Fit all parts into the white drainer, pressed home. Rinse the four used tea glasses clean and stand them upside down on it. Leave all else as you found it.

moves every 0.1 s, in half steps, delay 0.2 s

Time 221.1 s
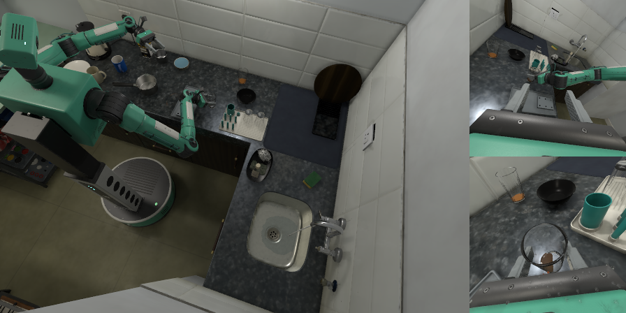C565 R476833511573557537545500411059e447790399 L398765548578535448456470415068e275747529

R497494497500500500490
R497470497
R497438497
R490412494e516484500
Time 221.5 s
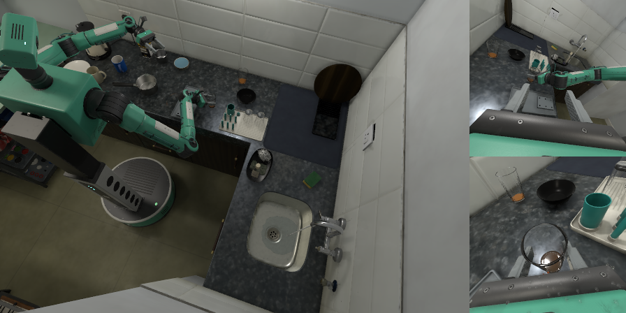C565 R476832511573558537545500411059e447790399 L398765548578535448456470415068e275747529

R485396487500502500500
R492392475500506500500
R510396464501512498500
R526402451501518498500
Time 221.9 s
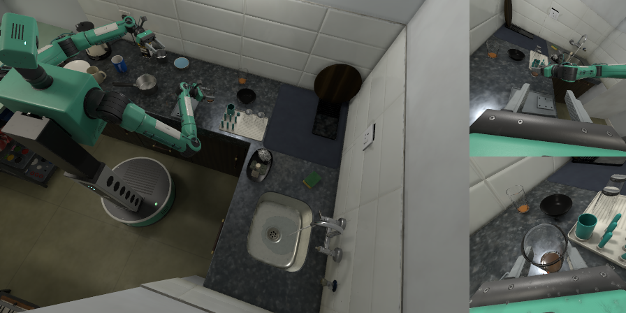C565 R474813509573558536544500410059e451786398 L398765548578534448456470415068e275747529

R536410446500522500500
R533424452500520500500e517478496
R527442462500516497500e510486498
R514466478
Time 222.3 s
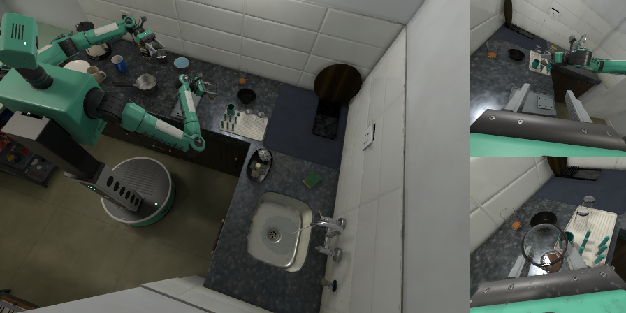C565 R480793499577558526532500405059e457779395 L399765548578535448456470415068e275747529

hold
R500496497500502500500
hold
hold
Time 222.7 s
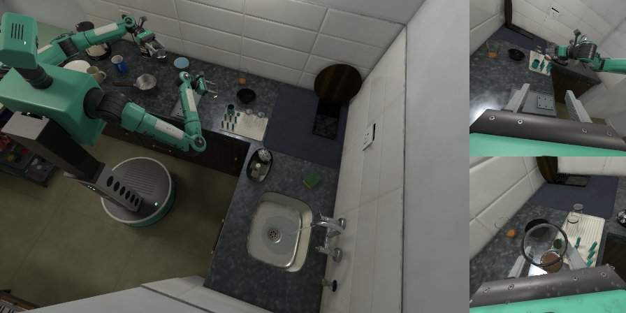C565 R483787495579557522527500404059e459776394 L398765548578535448456470415068e275747529

B501496494
B504488484
B507480473
B509472463
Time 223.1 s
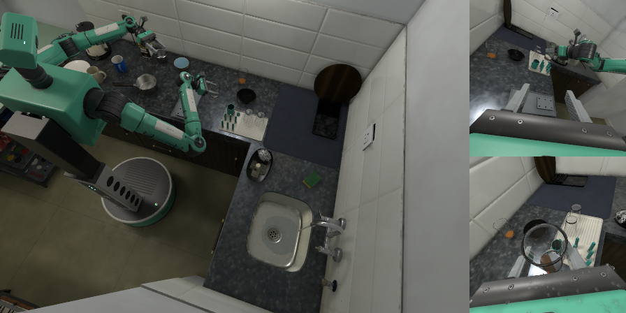C565 R485786493580557521525500403059e459776393 L401764547577534447455470416068e277747529

B511465453
B513458444
B514452436
B514448430
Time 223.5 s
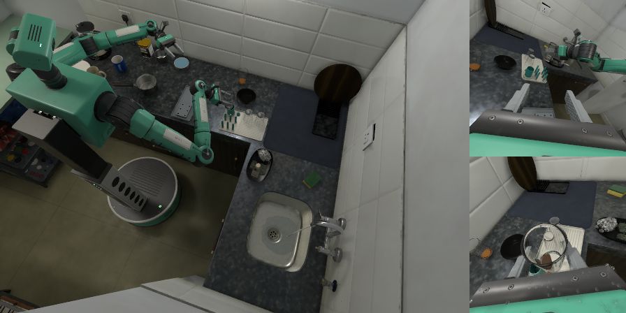C565 R510787472581557510513500401059e470776378 L433765536570534437445470422068e303747533

B515445427
R495496496 B516442423
B516443424
B515444424
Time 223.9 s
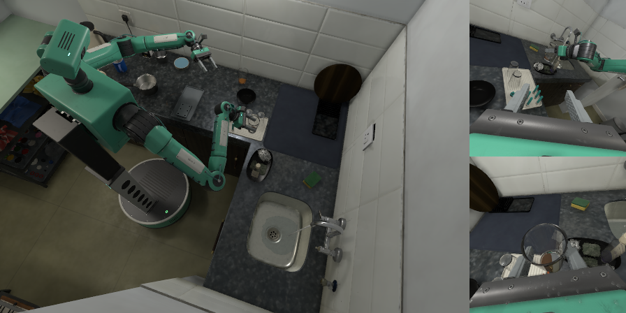C565 R544787427582557493491500400059e485776346 L483765506555534424429470436068e354747532

B515445425
B515447429
B514451435
B512457443
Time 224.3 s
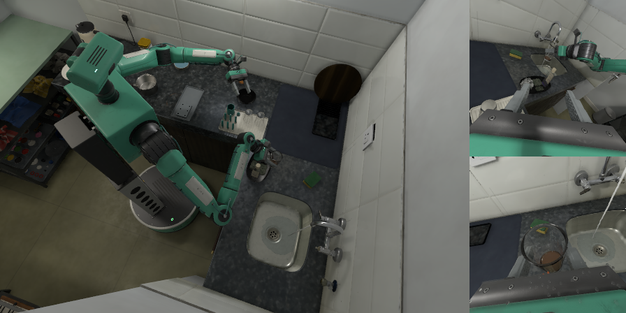C565 R569787373578557474469500405059e492776308 L528765465536535413417470454068e408747520

B511464451
B509472462
B507479471
B504488483
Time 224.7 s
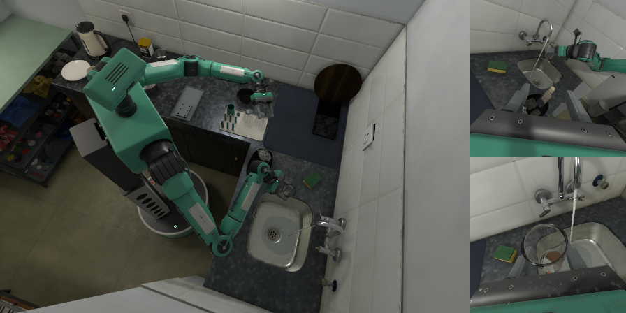C565 R580788331572558462453500412059e493776278 L554765428521535409410470468068e447747501

hold
hold
R496500502503502497500 B500500500
R502526494516506490500
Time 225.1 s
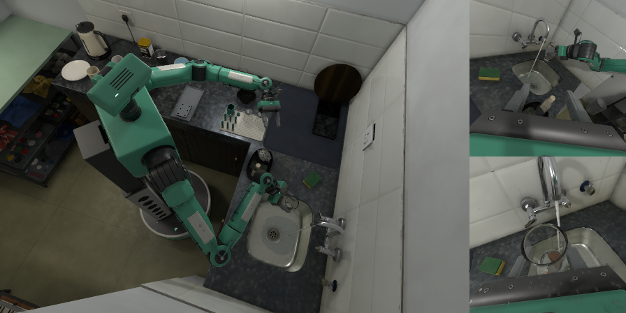C565 R581787321571557459449500414059e492776268 L560765418517535408409470472068e460747494

R510558482534510482500
R513574479545514475500
R510578482550516472500e422556515
R507580485553518472500
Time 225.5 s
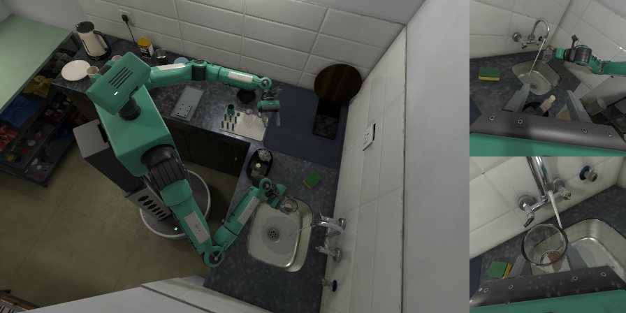C565 R583796318574557464445520419059e486780267 L560765418517535408409470472068e460747493

R509582484552518470500
R511580481552518470500
R511582481553518472500
R511578481552518470500
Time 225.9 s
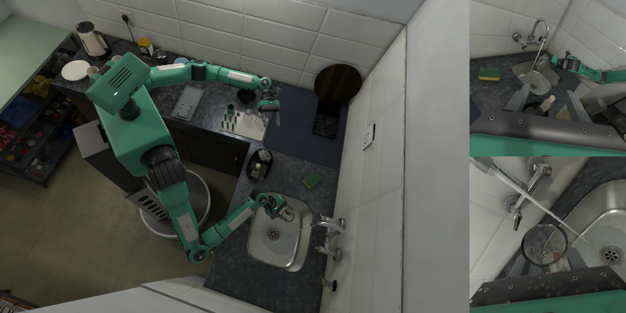C565 R585814315581553476444559442059e468792272 L559765419517534408409470472068e460747493

R510572482552518470500e442556580
R506546490553518472500e453550586
R504520495553520472500e465544591
R504502498552520473500e475538594
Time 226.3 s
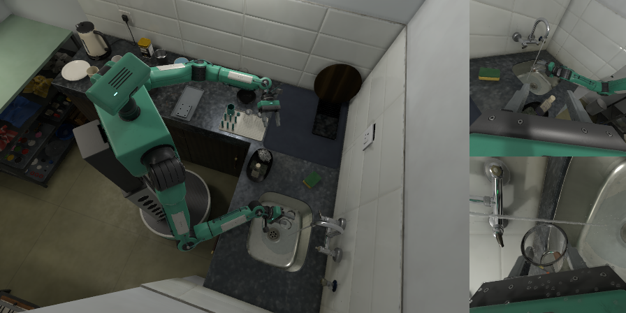C565 R588831310589543483454587479059e454803285 L560765418517535408409470472068e460747493

R504498498552520473500
R503492497551520475500
R503494497549520476500
R503494497542518478500
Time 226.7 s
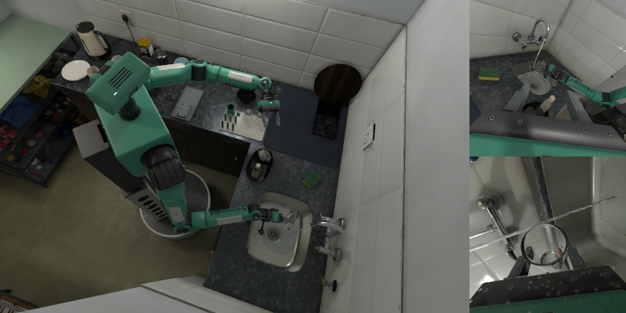C565 R590832309594531484473594522059e447812305 L559765418517535408409470472068e460747493

R501494498533514483500
R497496500518508492500
R497498500504502498500
R497502500488496505500
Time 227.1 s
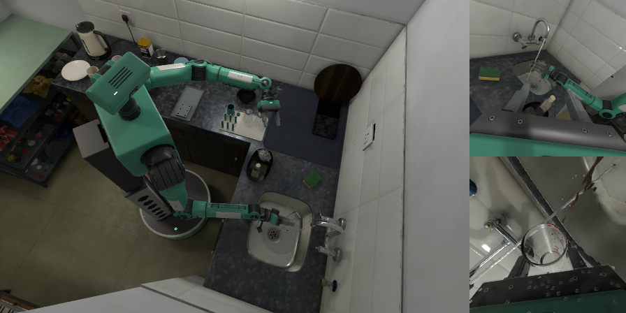C565 R591832309595523480490586551059e446815323 L560765418517535408409470472068e460747493

R494508500474490512500
R493516502462484517500
R492520503455480522500
R492522503451480524500
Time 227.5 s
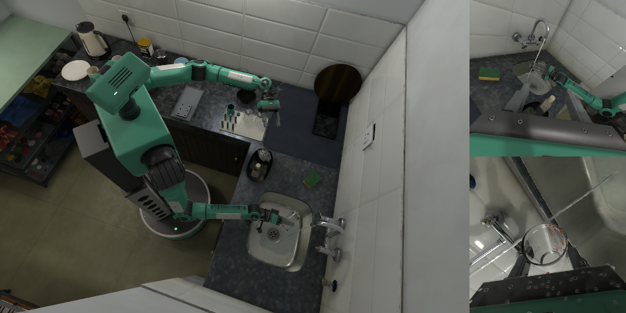C565 R591834309595526482483591539059e445815320 L559765418517535408409470472068e460747493

R492522503451480524500
R490522502451480524500
R492522501451480524500
R493522499451480524500
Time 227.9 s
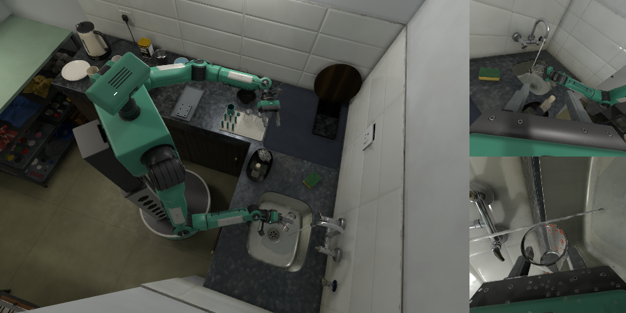C565 R589839309592537484463593499059e447811302 L559765418517535408409470472068e460747493

R494524498449478522500
R495528493451476521500
R499532489452476519500
R500534487452474517500
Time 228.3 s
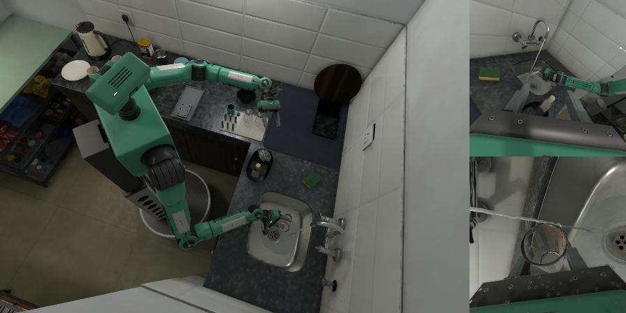C565 R588846309587546482451576458059e454804287 L559765418517535408409470472068e460747493

R502532486450472518500e542474470
R502532486450474518500e542474475
R506532487452474517500
R526528482461478514500
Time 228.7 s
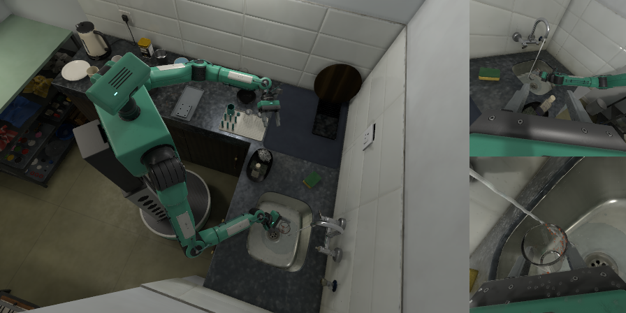C565 R589854306584551481454547424059e462797277 L559765418517535408409470472068e460747493

R548520478472486511500
R566510475485492505500
R566502478
R540496487
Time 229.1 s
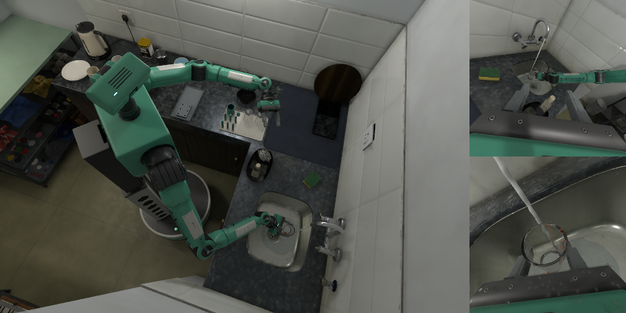C565 R597860301582554479463520409059e474792275 L559765418517535408409470472068e460747493

R508496497
hold
hold
hold
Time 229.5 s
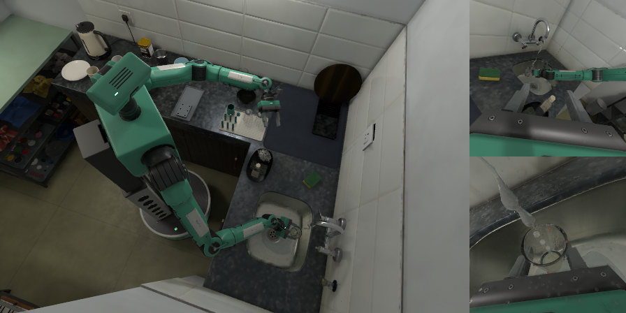C565 R605861299582554479464519409059e482791278 L560765418517535408409470472068e460747493

hold
hold
hold
hold
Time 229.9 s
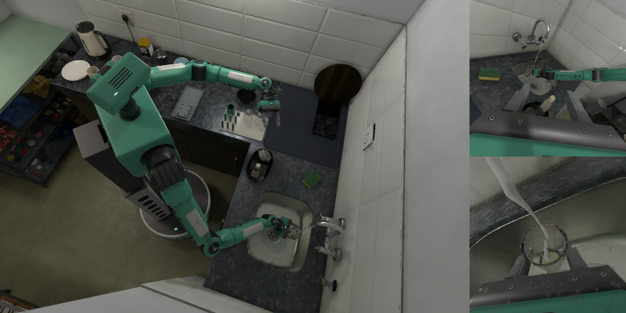C565 R604861299582554479464520409059e481791278 L560765418517535408409470472068e460747493

hold
hold
hold
hold
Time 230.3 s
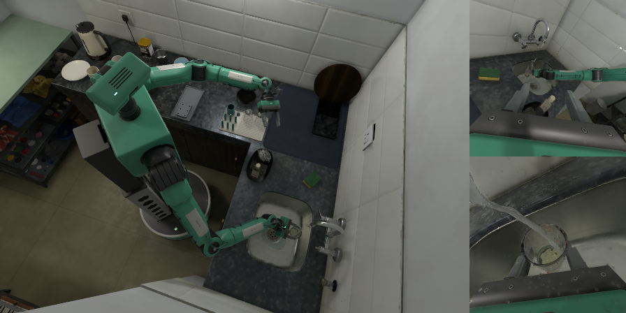C565 R604861299582554479464520409059e481791278 L559765418517535408409470472068e460747493

hold
hold
hold
hold
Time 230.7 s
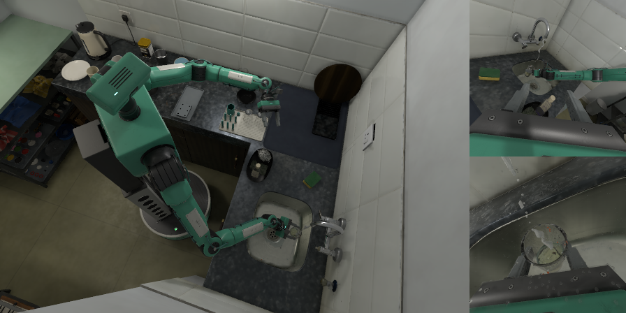C565 R604861299582554479464520409059e481791278 L560765418517535408409470472068e460747493

hold
hold
R492494503
R463494513
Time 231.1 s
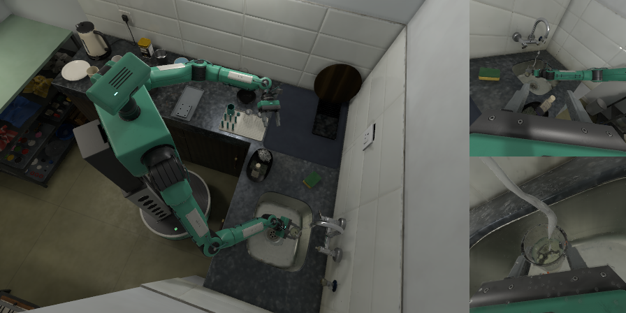C565 R604861299582554479464520409059e481791278 L560765418517535408409470472068e460747493

R431490522501502498500
R425480526514508493500
R440470525528514489500
R463464521540522484500
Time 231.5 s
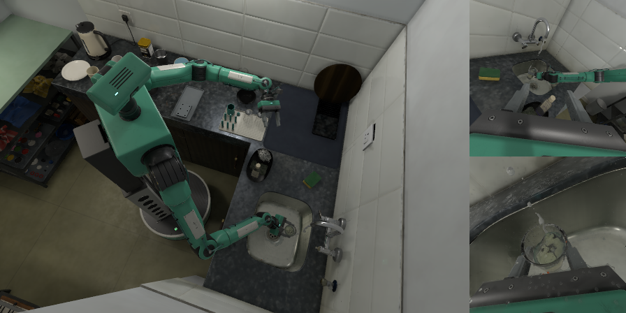C565 R595860302581554479462521410059e476792275 L560765418517535408409470472068e460747493

R486460520548526481500e453534531
R496458517551528480500e456536539
R495456515551528480500e461536543
R494456513554528480500
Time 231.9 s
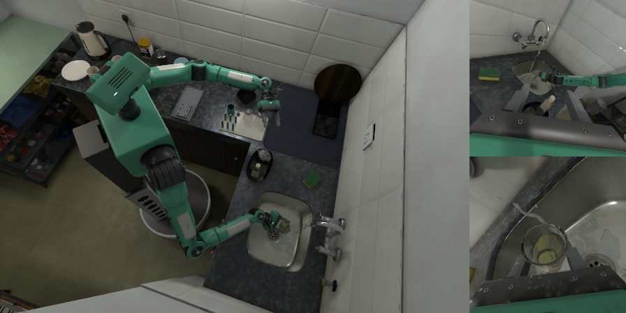C565 R588853307584551482453553430059e463796276 L560765418517535408409470472068e460747493

R494458513552526479500
R498464509552524476500
R503468503552522476500
R503470500552522476500
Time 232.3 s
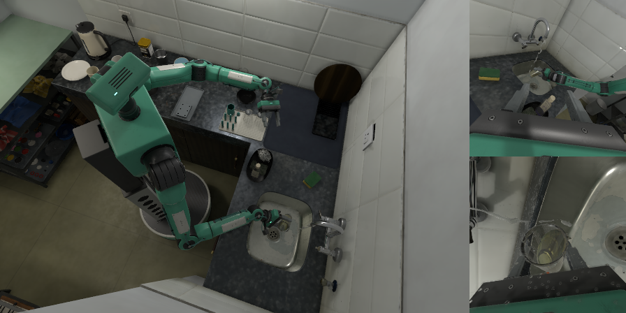C565 R588844309588545483452582468059e454804286 L559765418517535408409470472068e460747493

R503470500552522473500
R503470500552520473500
R503472497551520475500
R503472497552522473500
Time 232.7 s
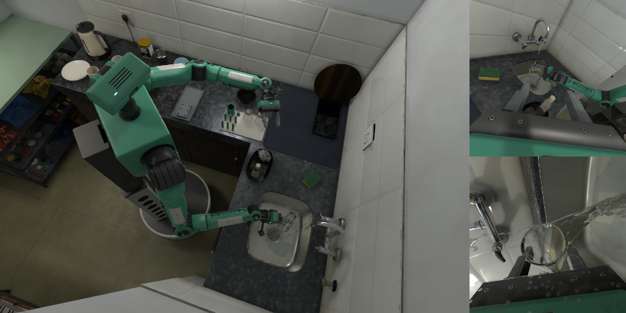C565 R589838309593534484468594511059e447811301 L560765418517535408409470472068e460747493

R503472497551522475500
R501474498542518478500
R501480498533512483500
R498488499519508490500
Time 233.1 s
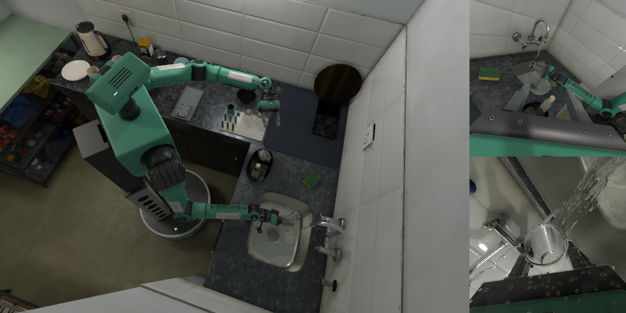C565 R591832308595523480490586550059e445815321 L559765418517535408409470472068e460747493

hold
hold
R497498500497498500500
R496504502486494507500
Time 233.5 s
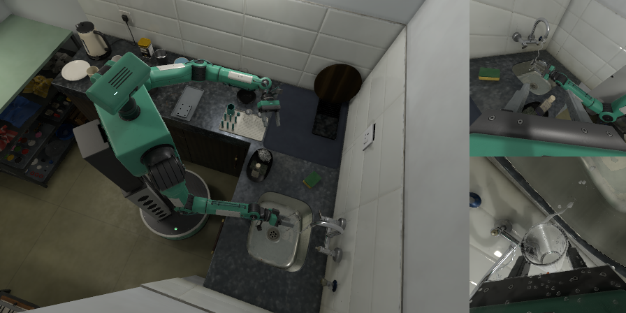C565 R591831308595520478497580561059e446816329 L559765418517535408409470472068e460747493

R495510503473488513500
R495514503460484519500
R492520503451480524500
R492524503447478525500
